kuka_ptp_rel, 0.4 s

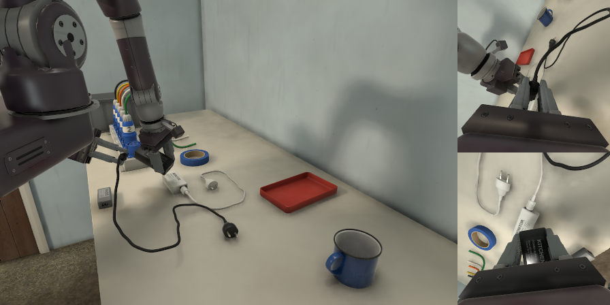R joints 6 7 85 73 -23 1 -58, 394 -229 109, 24 -3 -97, -93 27 -24, 50. L joints -31 47 49 96 -49 -76 108, 301 -146 166, 11 -93 -36, -49 26 -83, 21. Torso joints 839. Camera -364 -538 465, 91 14 -38, 15 -99 -1

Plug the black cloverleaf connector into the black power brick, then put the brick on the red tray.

R: PTP_REL {A1 9.95, A2 -1.85, A3 4.06, A4 1.91, A5 -9.14, A6 -16.58, A7 -10.08}
R: GRIP(39.4)
L: PTP_REL {A1 0.49, A2 8.24, A3 -2.47, A4 -9.09, A5 -9.35, A6 -8.22, A7 6.01}
L: GRIP(0.0)
SET_torso({t1 4.0})
